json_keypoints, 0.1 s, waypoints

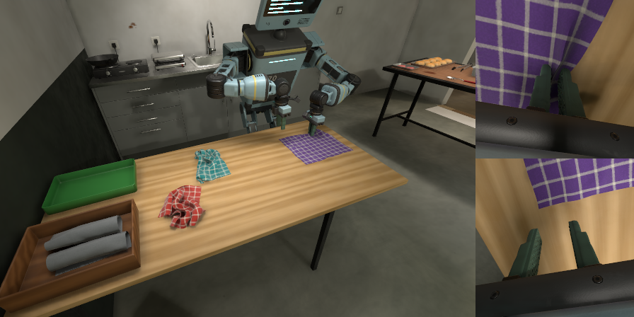R 435 -147 105, 1 5 -100, 100 0 1, 35. L 443 52 14, 0 -5 -100, -100 0 0, 11. Base. Camera 1365 -726 681, -76 27 -59, 36 93 -4
{"right": {"points": [433.8, -153.8, 224.7, 407.1, -147.2, 104.7, 462.1, -147.4, 105.1]}, "left": {"points": [442.9, 58.4, 133.7, 427.2, 52.3, 13.9, 457.8, 52.3, 13.8]}, "base": [0.0, 0.0, 0.000]}

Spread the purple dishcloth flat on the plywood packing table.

{"right": {"points": [434.0, -154.2, 224.9, 407.6, -147.5, 104.8, 462.6, -147.5, 105.3]}, "left": {"points": [445.6, 58.7, 129.6, 430.3, 53.1, 9.9, 457.9, 53.2, 9.6]}, "base": [-0.3, -0.3, 0.000]}
